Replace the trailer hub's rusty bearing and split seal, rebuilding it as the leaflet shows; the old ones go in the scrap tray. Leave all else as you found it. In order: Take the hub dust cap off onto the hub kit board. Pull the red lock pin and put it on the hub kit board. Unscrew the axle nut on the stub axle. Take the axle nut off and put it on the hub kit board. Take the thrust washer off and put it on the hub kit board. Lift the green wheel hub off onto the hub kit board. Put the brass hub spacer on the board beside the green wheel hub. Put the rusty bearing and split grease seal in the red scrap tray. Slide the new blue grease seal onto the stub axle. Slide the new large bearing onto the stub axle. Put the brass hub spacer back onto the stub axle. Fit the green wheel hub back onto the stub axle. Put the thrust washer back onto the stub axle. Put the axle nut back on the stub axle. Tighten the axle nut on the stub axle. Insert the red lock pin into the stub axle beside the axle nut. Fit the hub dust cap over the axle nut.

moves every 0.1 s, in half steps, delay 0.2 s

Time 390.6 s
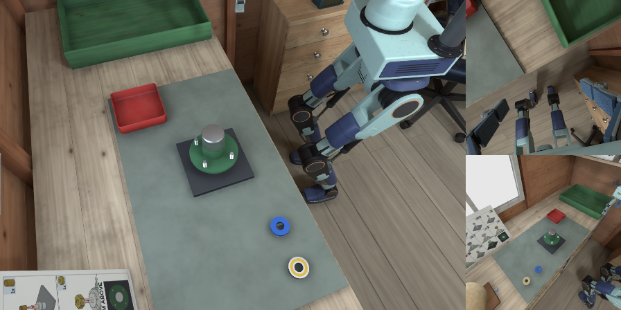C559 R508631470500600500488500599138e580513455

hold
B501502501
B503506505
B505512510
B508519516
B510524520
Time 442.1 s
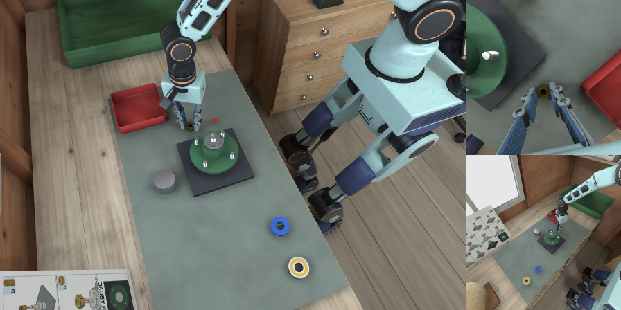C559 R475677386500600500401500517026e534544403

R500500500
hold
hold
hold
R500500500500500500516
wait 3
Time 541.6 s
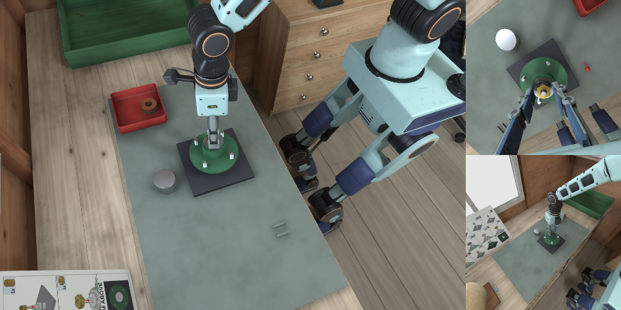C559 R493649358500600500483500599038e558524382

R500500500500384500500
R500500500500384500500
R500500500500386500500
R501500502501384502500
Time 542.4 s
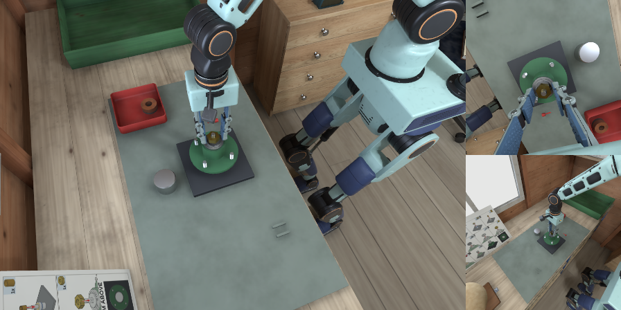C559 R493649358500600500410500456038e552526397

R500500500500384500500
R501500502500410500500
R500500500500458500500
hold
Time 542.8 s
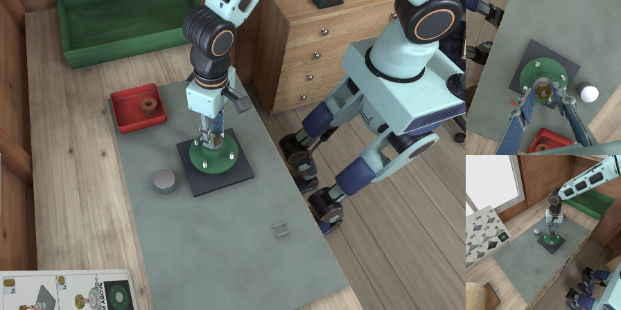C559 R493649358500600500473500404038e549528403

hold
hold
R500500500500502500480
hold
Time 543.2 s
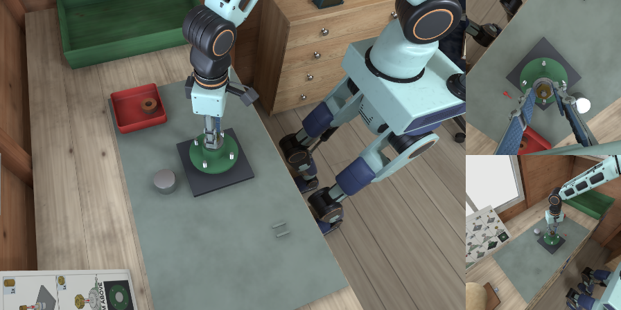C559 R493649358500600500484500401038e549528404

hold
hold
hold
hold
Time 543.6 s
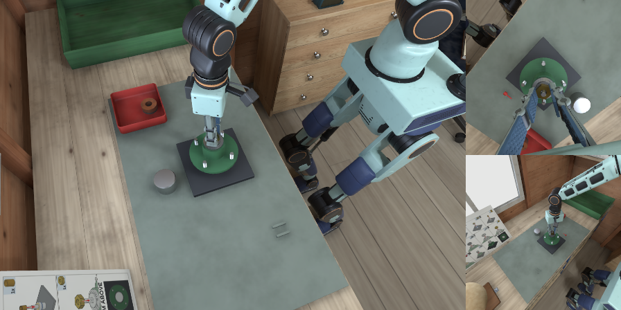C559 R493649358500600500483500401026e549528404

R500500500500526500500
R500500500500572500500
R500500500500604500500
R500500500500612500490
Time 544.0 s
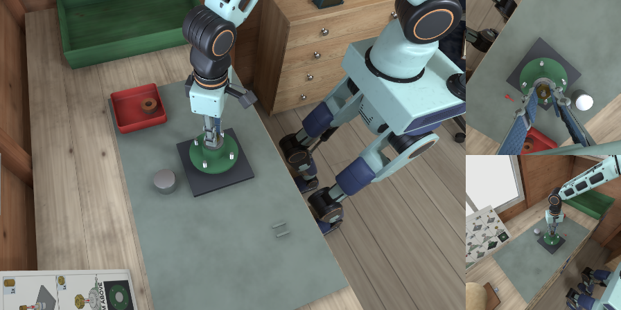C559 R493649358500600500458500409026e550527402

R500500500500616500500
R500500500500616500500
R501500502500616500500
R501500502500614500500
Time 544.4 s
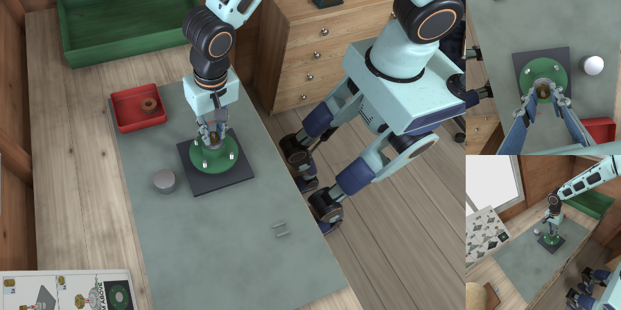C559 R493649358500600500407500463026e552526396

R501500502500614500500
R501500502498616501500
R501498502498614501500
R503498500500616500500
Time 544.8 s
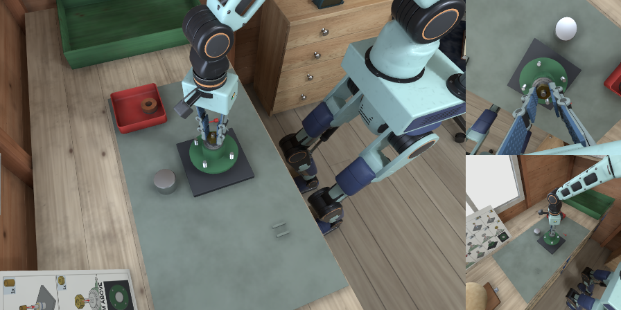C559 R493649358500600500417500555026e555525388

R503498500500614500500
R503498500500616500500
R502498499500618500500
R502498499500616500500
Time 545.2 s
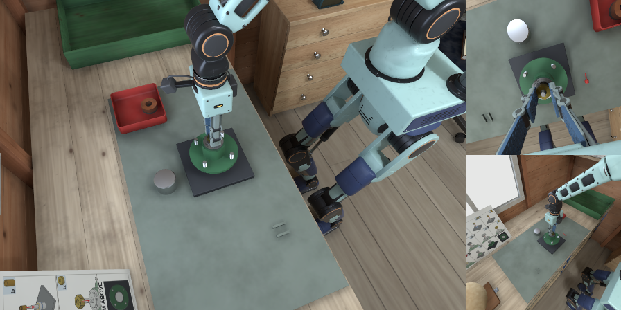C559 R493649358500600500489500599026e558524382

R502498499500614500500
R502498499500612500500
R502498499500616500500
R500498497500614500500
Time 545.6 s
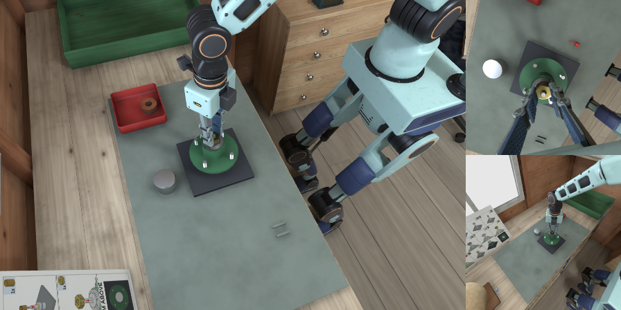C559 R493649358500600500562500579026e560525376

R500498497498616501500
R500498497498616501500
R500498497500614500500
R500498497498614501500
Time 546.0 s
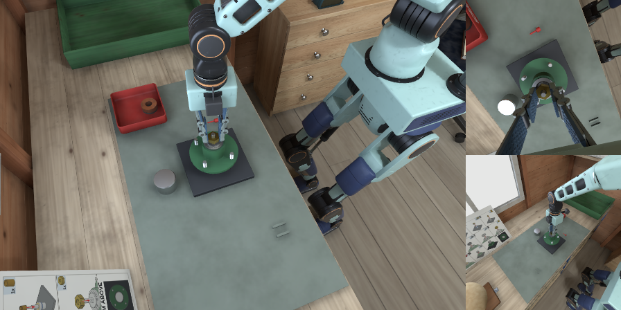C559 R493650358500600500600500503026e562526370

R499498496498588501512
R499498496500544500500
hold
hold
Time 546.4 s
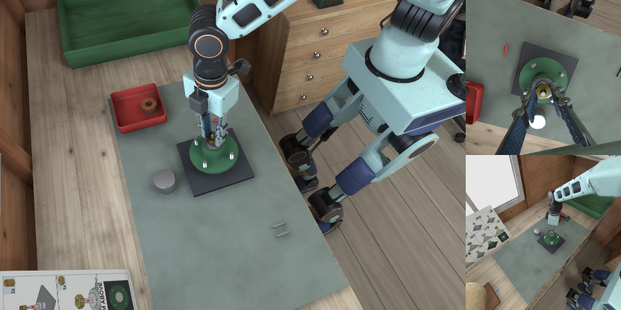C559 R493649358500600500578500437032e565528363

R501500502500474500500
R501500502500428500500
R500500503500394500500
R498500501500384500500
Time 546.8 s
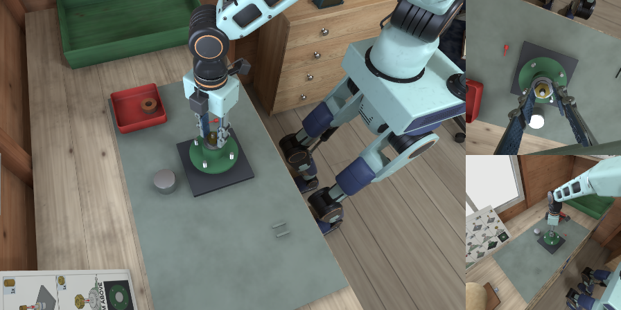C559 R493649358500600500590500456038e564528364

R500500500500386500500
R500500500500386500500
R500500500500382500500
R500500500500386500500
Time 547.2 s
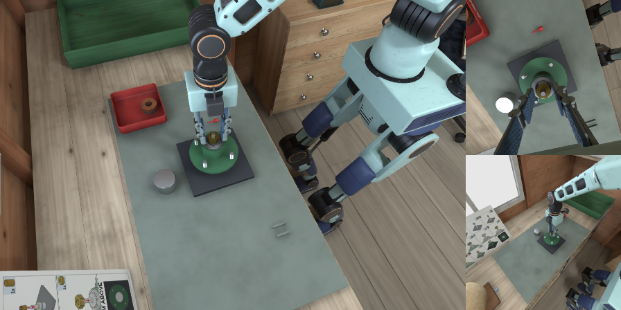C559 R493649358500600500591500541038e561526372

R500500500500386500500
R500500500500384500500
R500500500500388500500
R500500500500386500500
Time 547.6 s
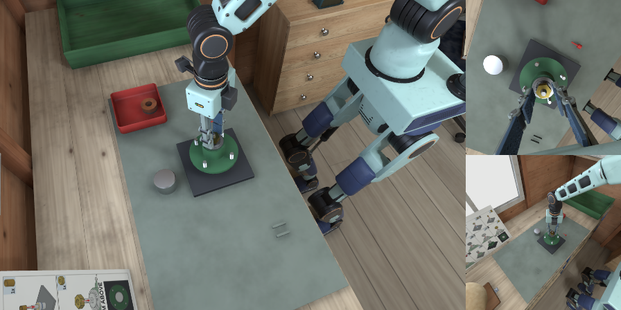C559 R493649358500600500526500597038e559525379

R500500500500386500500
R500500500500388500500
R500500500500386500500
R501500502500386500500
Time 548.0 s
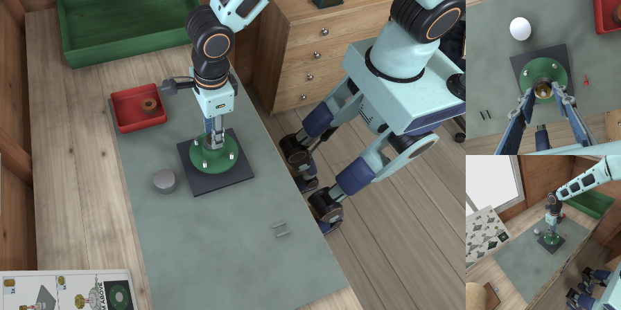C559 R493649358500600500452500588038e557524384

R501500502500384500500
R500500500500388500500
R500500500500386500500
R500502500500384500500
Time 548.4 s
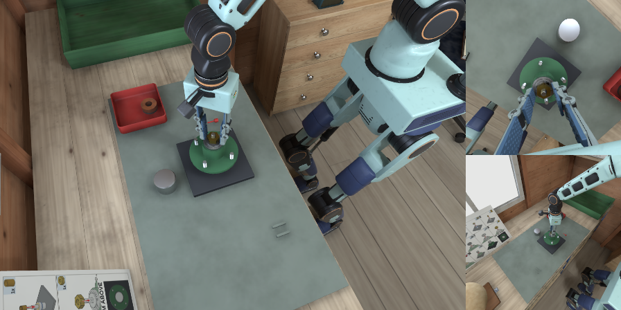C559 R493649358500600500401500510038e554525392

R500502500500384500500
R500500500500388500500
R500500500500386500500
R500500500500384500500
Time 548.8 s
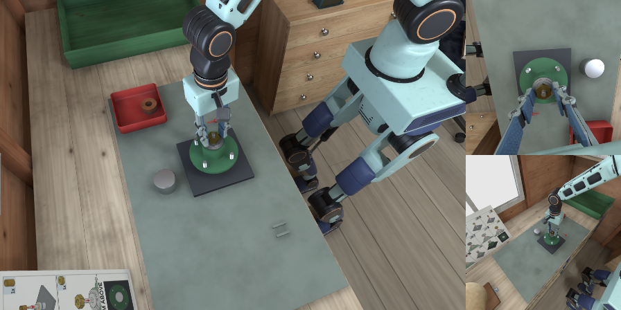C559 R493649358500600500428500430038e551527399

R500500500500410500500
R500500500500456500500
hold
hold
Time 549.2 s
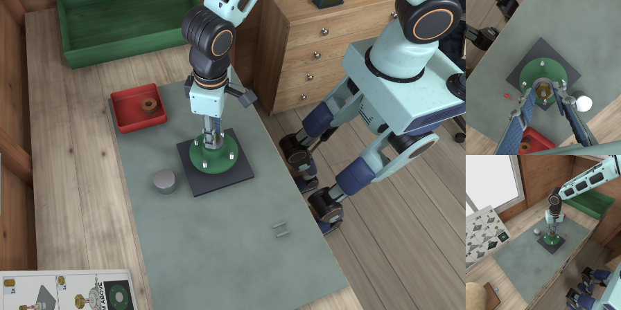C559 R493649358500600500483500401038e548529404

hold
R500500500500500500480
hold
hold
hold
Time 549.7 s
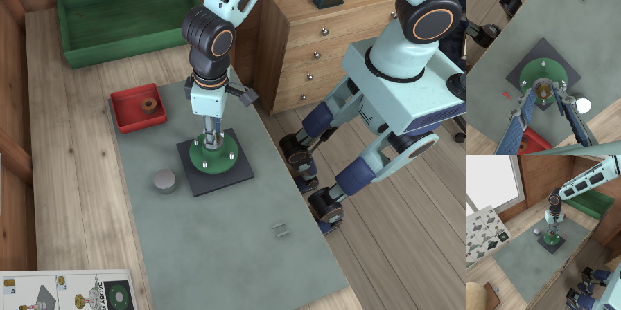C559 R493649358500600500483500401032e548529404

hold
hold
R500500500500526500500
R500500500500572500500
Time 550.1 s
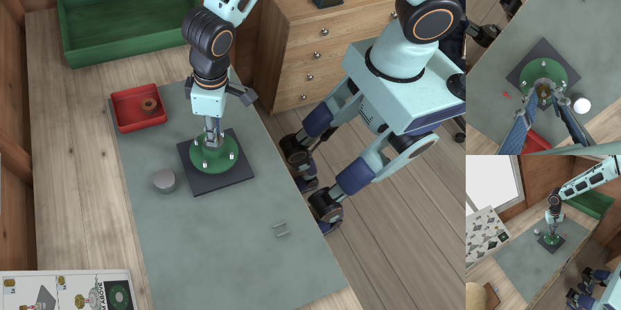C559 R493649358500600500483500401026e548529404

R500500500500604500500
R500500500500614500500
R500500500500616500500
R500500500500616500500
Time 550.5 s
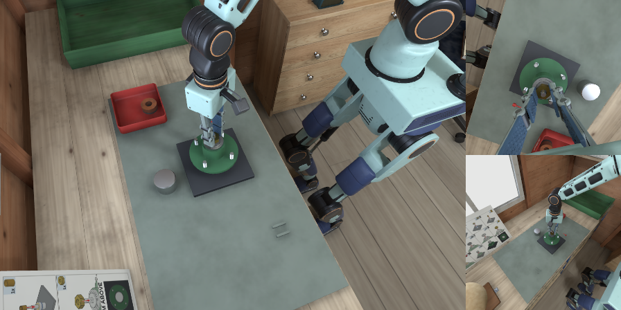C559 R493649358500600500432500427026e551527398

R501500502500618500500
R501500502500616500500
R501500502500614500500
R501500502500614500500
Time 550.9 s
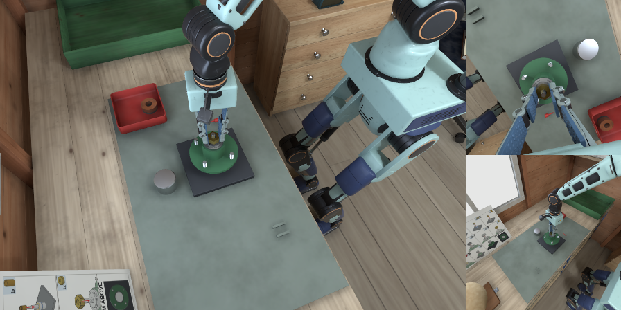C559 R493650358500600500400500494026e553525393

R501500502500616500500
R501500502500614500500
R503500500500612500500
R503500500500614500500
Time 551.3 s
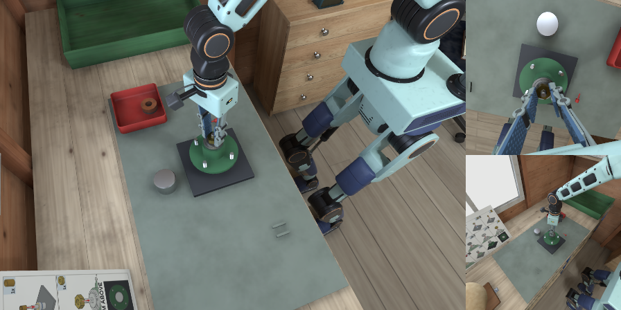C559 R493650358500600500440500580026e556525385

R502498499500614500500
R502498499499614498500
R502498499499616498500
R502498499500614500500
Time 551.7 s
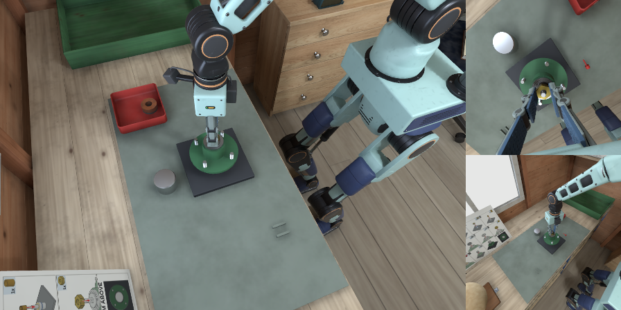C559 R493650358500600500522500598026e559525378

R502498499500616500500
R502498499500616500500
R500498497500614500500
R500498497498614501500
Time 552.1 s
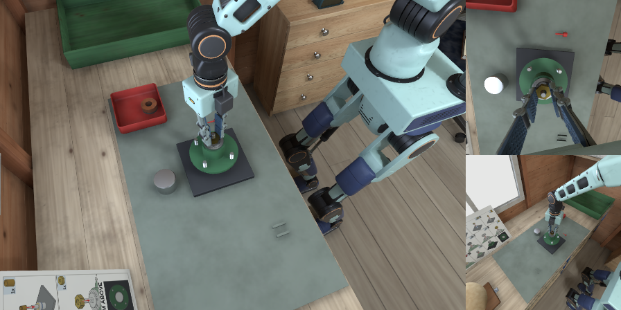C559 R493650358500600500584500555026e561526373

R500498497498614501500
R500498497498616501500
R499498496498590501512
R499498496500542500500
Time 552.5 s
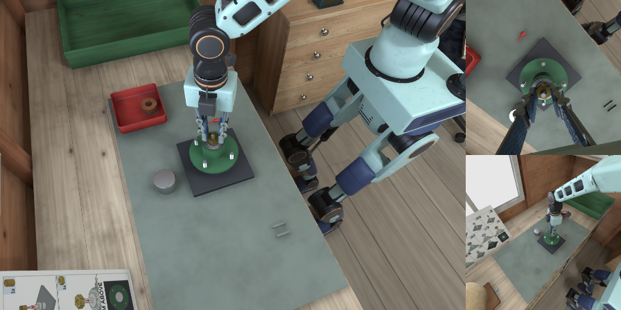C559 R493650358500600500596500472026e563527366

hold
hold
R501500502498474501500
R501500502500428500500
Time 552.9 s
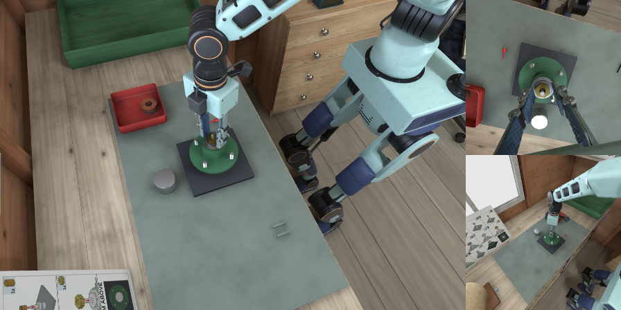C559 R493650358500600501577500436038e565529362

R500500503500396500500
R498500501500384500500
R500500500500384500500
R500500500500386500500
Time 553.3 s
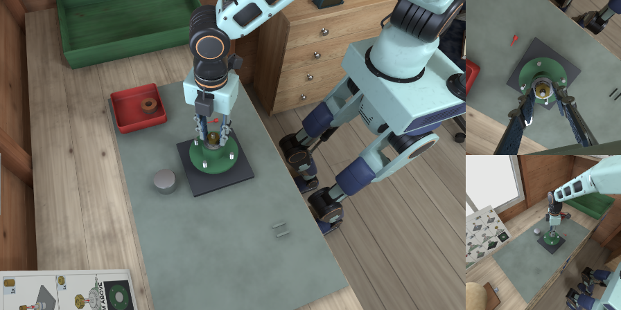C559 R493650358500600500599500488038e563526368

R500500500500384500500
R500500500500384500500
R500500500500386500500
R500500500500386500500
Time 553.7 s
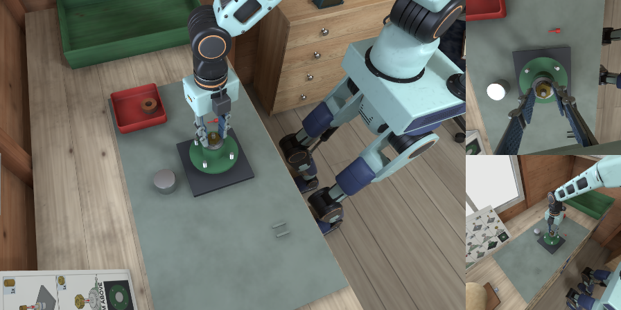C559 R493650358500600500573500569038e560525375

R500500500500384500500
R500500500500386500500
R498500501500384500500
R498500501500386500500
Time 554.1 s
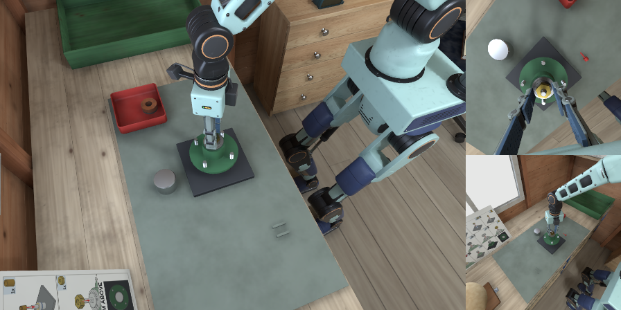C559 R493650358500600500494500600038e557525382

R500500500500384500500
R502500499500384500500
R501500502500388500500
R501502502500386500500
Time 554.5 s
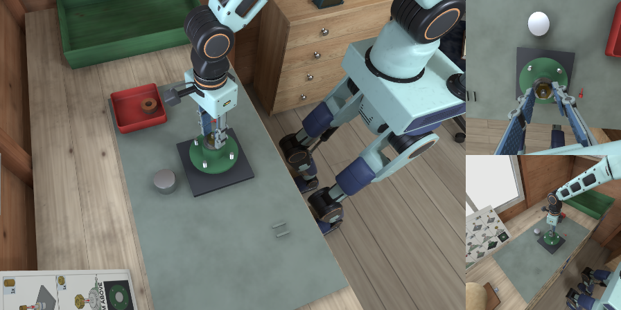C559 R493650358500600500420500560038e555525389

R500502500500384500500
R500500500500386500500
R500500500500384500500
R501500502500386500500
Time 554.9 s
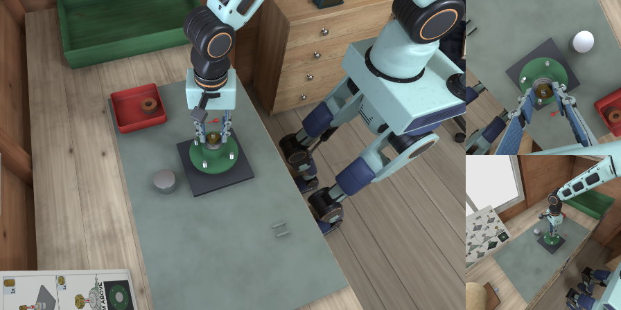C559 R493650358500600500401500488038e553525394

R500500500500386500500
R500502500500386500500
R500500500500410500500
R500500500500456500500
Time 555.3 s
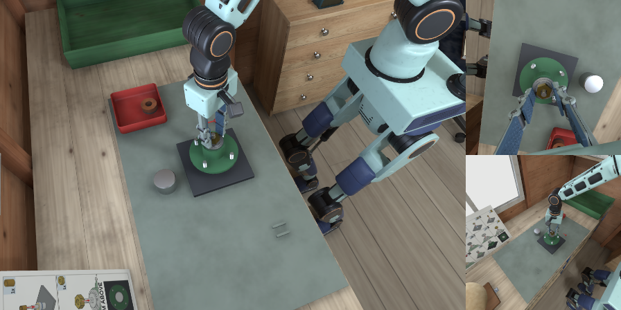C559 R493650358500600500454500411038e549528402

R500500500500490500500
hold
R500500500
R500500500500500500480
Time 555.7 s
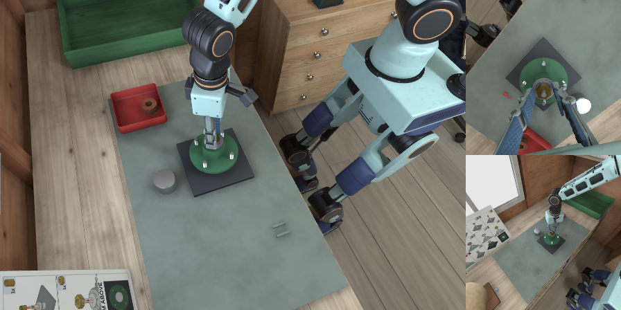C559 R493650358500600500483500401038e548529404

hold
hold
hold
hold
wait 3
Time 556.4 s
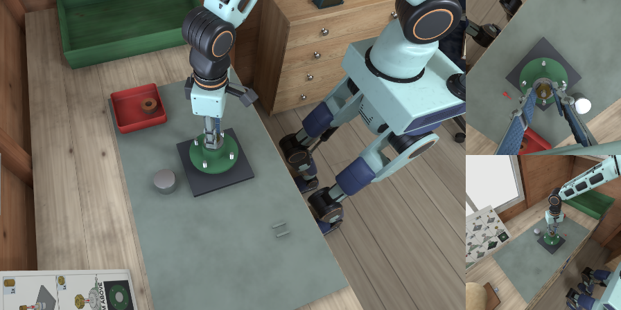C559 R493650358500600500483500401027e548529404

hold
hold
R500500500500528500500
R500500500500574500500
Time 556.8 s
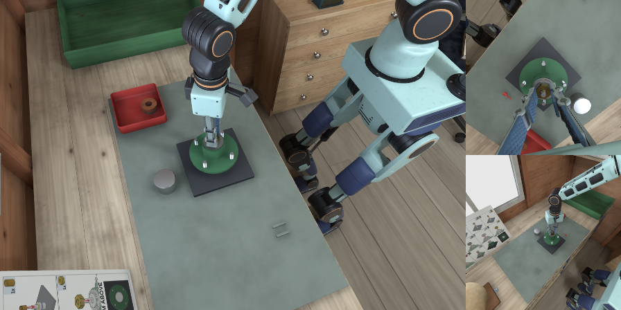C559 R493650358500600500483500401026e548529404

R500500500500604500490
R500500500500614500500
R500500500500616500500
R500500500500618500500
